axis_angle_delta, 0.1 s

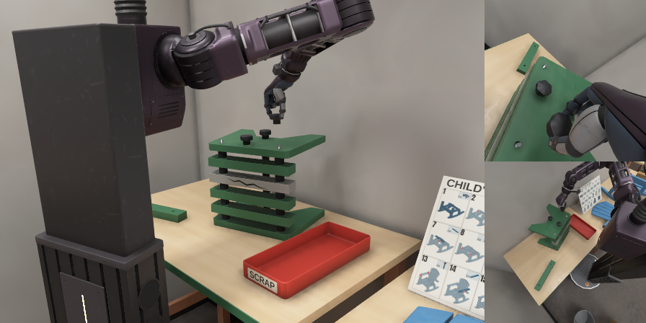R 444 -149 1108, 0 -7 -100, 37 93 -7, 18, tips 13 18 104, 13 59 106, 6 38 53, -8 36 47, -18 35 43. Base. Camera -635 -665 1290, 83 49 -26, 50 -87 -4

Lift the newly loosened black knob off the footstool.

position: 0.4 0.5 -0.8; rotation: 0.00 0.00 -1.00 22.0; gripper: 0.3; thumb: 0.1 1.4 -0.3; index: 0.1 -1.4 -0.3; middle: 0.0 0.0 0.1; ring: 0.0 0.0 0.0; little: 0.0 0.0 0.0
